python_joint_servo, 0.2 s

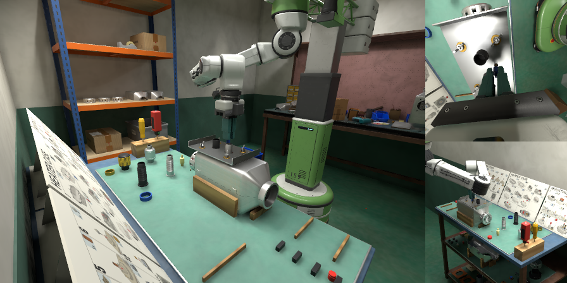R joints 59 69 -94 119 -110 97 150, 681 21 214, 0 -1 -100, -100 0 0, 11. Torso joints 508. Base. Camera 1186 484 407, -65 -70 -30, -74 68 2
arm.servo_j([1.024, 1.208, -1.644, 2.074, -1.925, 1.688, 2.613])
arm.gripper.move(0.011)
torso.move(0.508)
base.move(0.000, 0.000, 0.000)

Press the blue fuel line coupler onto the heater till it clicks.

arm.gripper.move(0.000)
